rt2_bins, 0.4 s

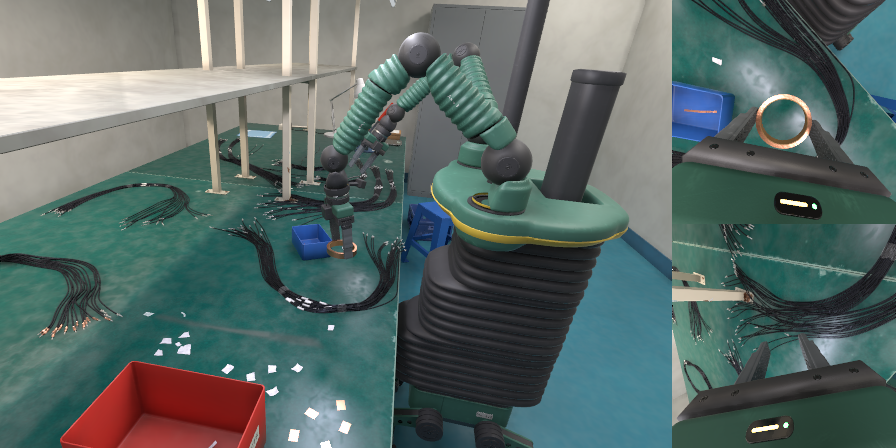R 496 -392 934, 49 15 -86, -73 -47 -50, 50. L 439 163 852, -12 -8 -99, -54 84 0, 87. Base. Camera 268 1127 1362, 18 -89 -41, -97 -22 6

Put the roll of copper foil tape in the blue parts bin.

0 128 127 128 128 128 128 139 133 122 128 128 128 128 63 128 127 128
